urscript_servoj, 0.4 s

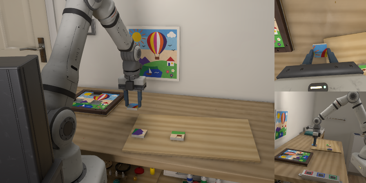R joints 21 27 110 0 43 -10, 522 -182 69, 0 0 -100, -20 -98 0, 46. Torso joints 428. Base. Camera -669 -313 561, 94 9 -34, 8 -100 -4
servoj([0.3742, 0.4743, 1.9155, -0.0043, 0.7527, -0.1707])
rq_move(148)
set_torso([0.428])
set_base([0.000, 0.000, 0.0000])

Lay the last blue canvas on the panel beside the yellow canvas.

servoj([0.1925, 0.5950, 1.7037, 0.0050, 0.8419, 0.0230])
rq_move(170)
